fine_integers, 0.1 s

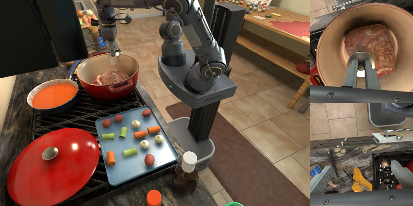R 267 -346 302, 0 0 -100, 0 100 0, 110. L 449 -44 189, 0 0 -100, 36 93 0, 12. Base. Camera 575 742 575, -29 -67 -68, -92 40 0
26656,-34592,30163,-16,-31398,33,11000,44922,-4355,18949,-5723,-30884,-16,1216,0,0,0

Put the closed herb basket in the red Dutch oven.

26616,-34549,30176,-13,-31398,51,11000,47570,-8226,17547,-8150,-30399,31,16,7,12,1
